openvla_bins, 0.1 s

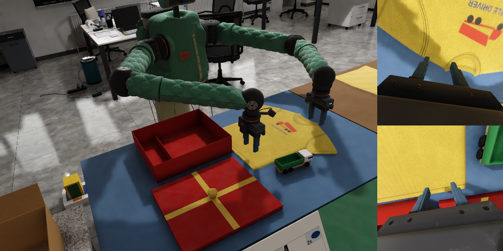R 254 81 1138, 10 84 54, 46 44 -77, 51. L 573 -27 1256, 10 84 54, -41 -46 79, 52. Camera 761, -10 -84 -53

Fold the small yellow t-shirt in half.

129 132 130 129 129 129 118 129 132 130 126 126 128 115
